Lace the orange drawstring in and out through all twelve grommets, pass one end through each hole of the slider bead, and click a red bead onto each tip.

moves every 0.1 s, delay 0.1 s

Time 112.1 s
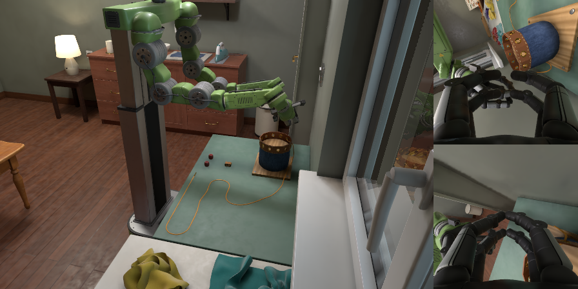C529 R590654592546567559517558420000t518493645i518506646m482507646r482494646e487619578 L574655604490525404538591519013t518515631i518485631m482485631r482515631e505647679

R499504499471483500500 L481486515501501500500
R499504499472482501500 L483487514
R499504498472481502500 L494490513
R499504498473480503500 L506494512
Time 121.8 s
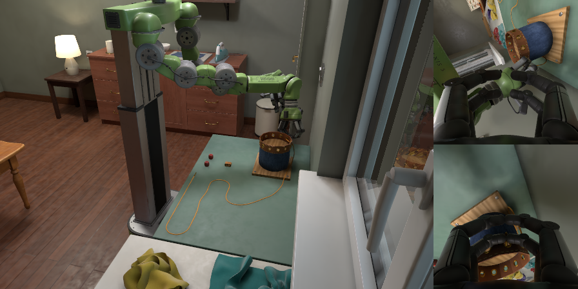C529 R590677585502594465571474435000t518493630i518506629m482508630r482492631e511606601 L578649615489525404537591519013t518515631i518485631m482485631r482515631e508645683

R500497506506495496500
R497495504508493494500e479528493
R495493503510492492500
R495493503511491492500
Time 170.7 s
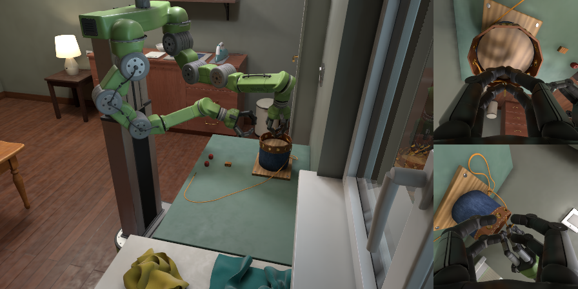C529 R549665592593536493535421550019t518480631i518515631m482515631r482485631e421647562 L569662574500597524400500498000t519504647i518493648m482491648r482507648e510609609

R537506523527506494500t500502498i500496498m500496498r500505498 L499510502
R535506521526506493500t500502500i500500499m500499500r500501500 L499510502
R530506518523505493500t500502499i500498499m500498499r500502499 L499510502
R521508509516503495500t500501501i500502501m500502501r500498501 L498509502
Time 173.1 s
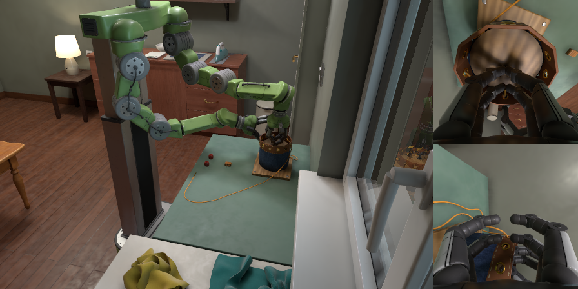C529 R571673599597526498526403499014t518485631i518515630m482515630r482485631e439653570 L569672575500597524400500499000t519504647i518493648m482491648r482507648e510615610

R498501490 L498501510
R499500489 L498501510e499507505
R499499492 L499500508e499505504
R499499495 L499500505e500502502
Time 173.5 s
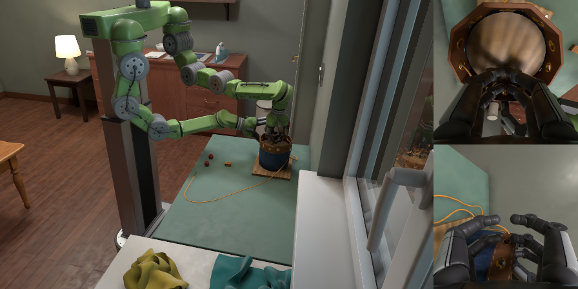C529 R570674596597526498526403499014t518485631i518515630m482515630r482485631e438653569 L569673579501597524400501499000t519504647i518493648m482491648r482507648e508618613

Le501500500
hold
Lt500489494
Rt500505500i500496500m500496500r500504500
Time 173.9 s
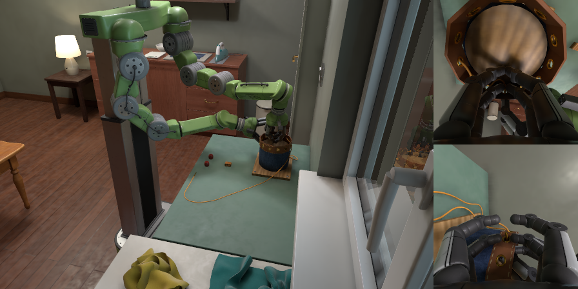C529 R570674595597526498526403499014t518485631i518515630m482515630r482485631e437653569 L569673580500597524400501499000t519504647i518493648m482491648r482507648e508619613

Rt500506500i500495500m500495500r500505500
Ri500495500r500505500
Rt500504500i500495500m500495500r500506500 Lt500489495
Rt500503500i500495500m500495500r500506499
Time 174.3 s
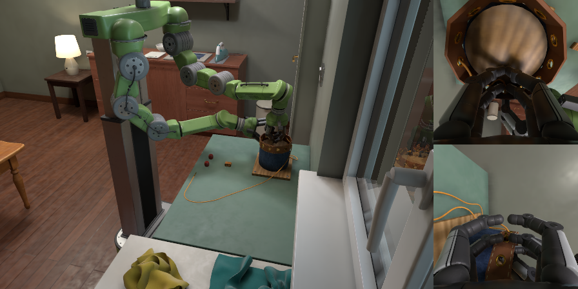C529 R570674595597526498526403499004t518490631i518510631m482512631r482489631e437653569 L569673580500597524400501499000t519504647i518493648m482491648r482507648e508619613

Rt500503500i500495500m500494500r500506499
Rt500504500i500496500m500494499r500505499
Rt500500498i500498498m500497497r500503498
Rt500500498m500497496r500503497
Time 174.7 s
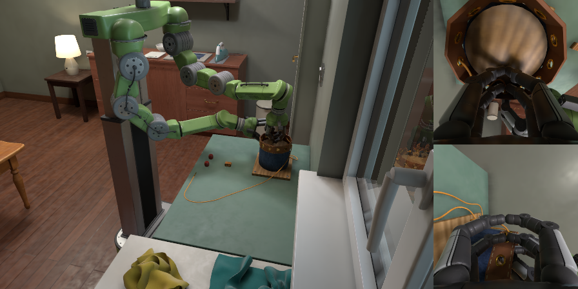C529 R570674595597526498526403499000t518493631i518506631m482508632r482493632e437653569 L569673580500597524400501499000t519504647i518493648m482491648r482507648e508619613

Rm500497497
Ri500498499r500503498
hold
hold
hold
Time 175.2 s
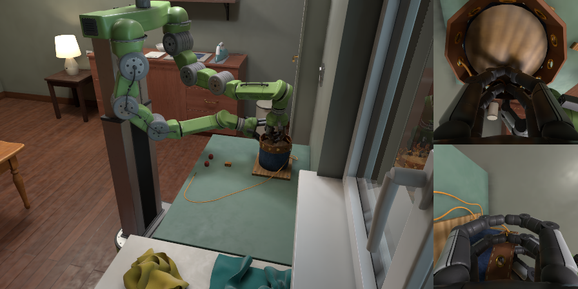C529 R570674595597526498526403499000t518492630i518506630m482509630r482493630e438653569 L569673580500597524400501499000t519504647i518493647m482491648r482507648e508619613

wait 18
Lt500490495i500515493m500516492r500484492
Lt500498497i500506496m500508495r500493495
Lt500507499i500496498m500498498r500503498
Lt500510499i500492499m500494499r500508499
Lm500493500r500509500
Li500494501m500493500r500509500
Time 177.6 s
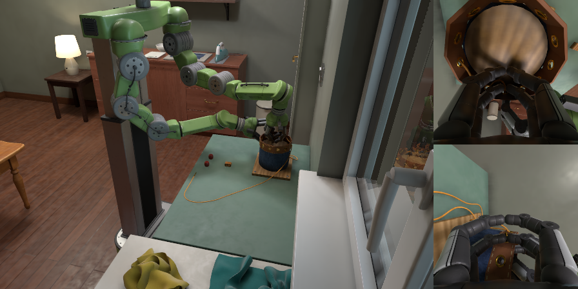C529 R570674595597526498526403499000t518492630i518506630m482509630r482493630e437653569 L569673580500597524400500499003t519510646i518491646m482490646r482509646e508619613

Lm500493500r500509501
Lt500501501m500494501r500509502
Lm500494501r500510502
Lm500494502r500510503
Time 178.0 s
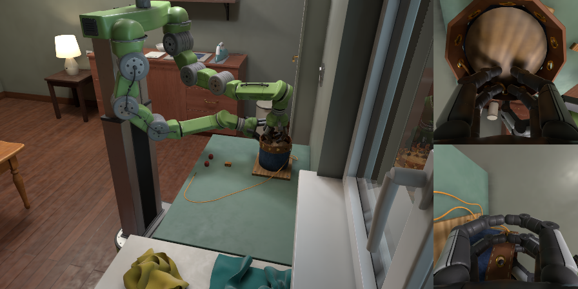C529 R570674595597526498526403499000t518492630i518506630m482509630r482493630e437653569 L569673580500597524400500499013t519515646i518486646m482487645r482511645e508619613

Lr500510503
Lm500494502r500510503
R499499502 Lr500510503
R499500506 L499497502
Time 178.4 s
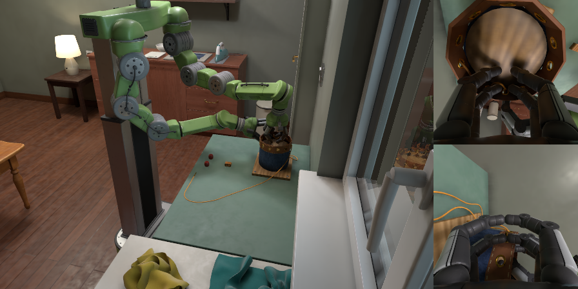C529 R570674595597526498526403499000t518492630i518506630m482509630r482493630e437653569 L569673580500597524400500499014t519515647i518485647m482485646r482513646e508619613

R499500509 L499495501m500495502r500510502
R499499511 L499493500
R498499511501498500500 L498490500
R495500510501494500500 L498487499m500499500
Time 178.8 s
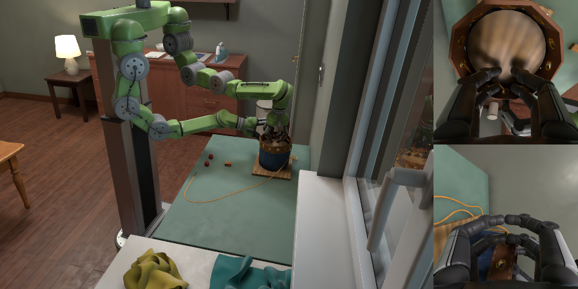C529 R570674597597526498526403499000t518492630i518506630m482508630r482493630e438653569 L569672579500597524400501499014t519515647i518485647m482482648r482519647e508618613

R493500507502489501500 L498485497m500503499r500499500
R492499504502486501500 L499483496m500504499r500494499
R492498503502485500500 L499484497500502500500m500504499r500493499
R492498503502486500500 L500486499499504501500
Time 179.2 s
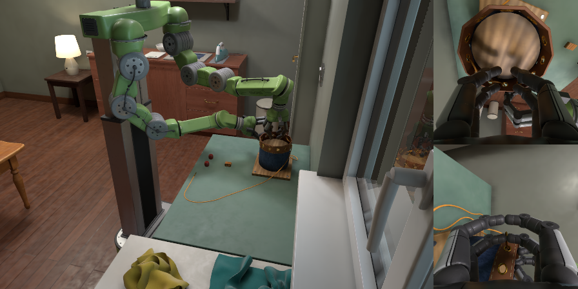C529 R568674601596527511527404500000t518492630i518506630m482508630r482493630e436651568 L569666579500597524400501499014t519515647i518485647m482483647r482521648e509614612

R493498502502488500500 L500489501499506502500r500497499
R493499502502488500500 L501490502499507502500
R493499503502487500500 L501491502498509502500
R491497505502485500500e499511498 L501491503497512502500e501495504
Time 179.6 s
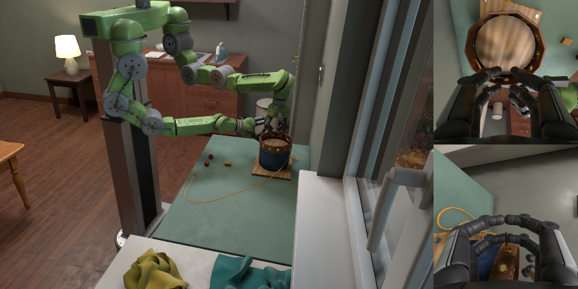C529 R565674602592527528527404502000t518492630i518506630m482508630r482493630e433646566 L569661578500597523400499507014t519515647i518485647m482485647r482516647e509611612

R488496507502484500500e500506498 L501493504496515503500e500495506
R485496507502484499500e500503498 L501495505496517503500e501498507
R484497507502483500500 L501497506496518504500
R482497507503483500500 L501496506496519503500e501500507
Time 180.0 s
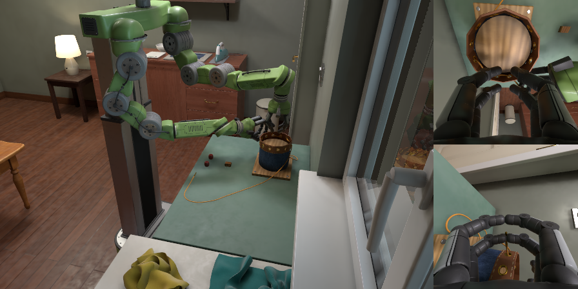C529 R561673604584526547526404505000t518492630i518506630m482508630r482493630e432649564 L570659579501598518404496527014t519515647i518485647m482485647r482515646e509610614

R479496509503484500500 L502496507496519503500e501500508
R476496511502485500500 L501496507496520503500
R476496513501488500500 L500496507496520502500
R476496515501491500500 L499496508496520502500e499502508
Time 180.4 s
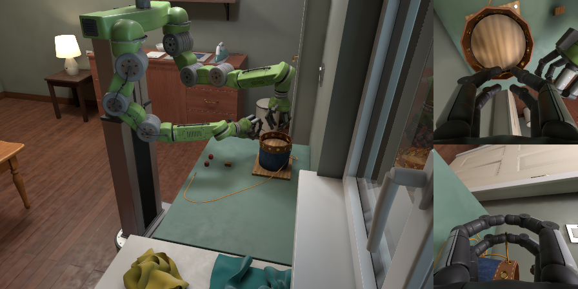C529 R554672607574524563525404507000t518492630i518506630m482508630r482493630e430651563 L571658581500599513413494549014t519515647i518485647m482485647r482515646e509611618

R477497519 L499497508496519502500e499501509
R478497521 L499497507496519502500
R479499521 L498499508496519501500
R479497520 L498497508496520501500
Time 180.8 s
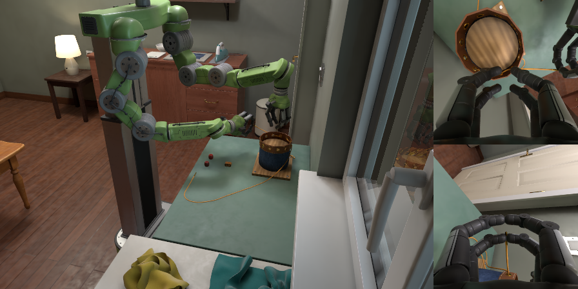C529 R543670615567523571525403508000t518492630i518506630m482508630r482493630e425650563 L571657584500600506433496574014t519515647i518485647m482485647r482515646e508612621

R479497520 L498497508496520501500
R479497520 L497498509496519501500
R479497520 L497498509495519500500
R479497521e487511495 L496499509495520500500e495499510
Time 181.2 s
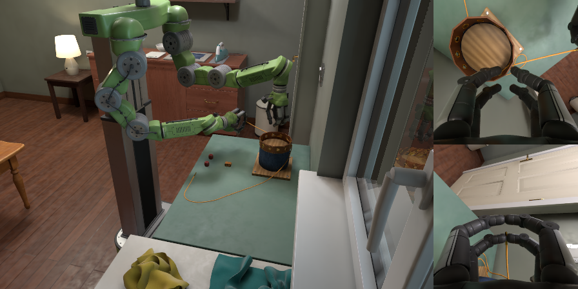C529 R535669623567523571525403508000t518492630i518506630m482508630r482493631e418649562 L571656587500600500456500590014t519515647i518485647m482485647r482515646e507615625

R479497521e488510494 L496499509496520499500e494497510
R480496518499500500500e490502494 L496499509496519499500e495502509
R482495513495499499500e492493494 L496498509496519499500
R486496504488498498500 L495500510496520499500
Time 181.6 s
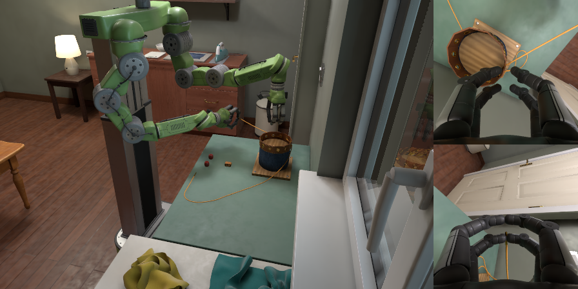C529 R527668631567524570525404509000t518492630i518506630m482508630r482493631e413651559 L570655590500600493483507598014t519515647i518485647m482485647r482515646e504616629

R493494491480496496500e498495498 L494500511496520498500e494504510
R499493481472495495500e500498501 L493500511496520498500e493505510
R502492476468494494500 L493499511496519498500e494506510
R503493474466492494500e505494503 L493500510496519498500e493504510
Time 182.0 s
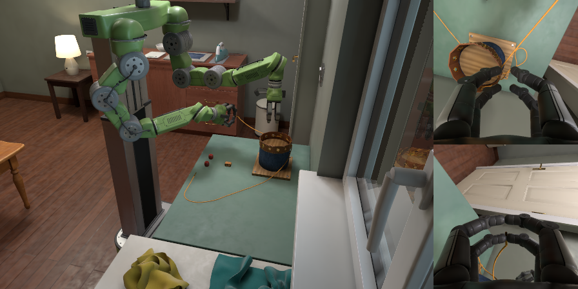C529 R524666629565538566519408534000t518492630i518506630m482508630r482493631e412649558 L567655594500599488512512599014t519515647i518485647m482485647r482515646e501618633

R503493474466490494500e507497503 L493500510496519497500e492503510
R504494476466488494500 L492501511496519497500
R505494478466487494500 L492500511496519496500
R505495479467486493500 L492501512496520496500
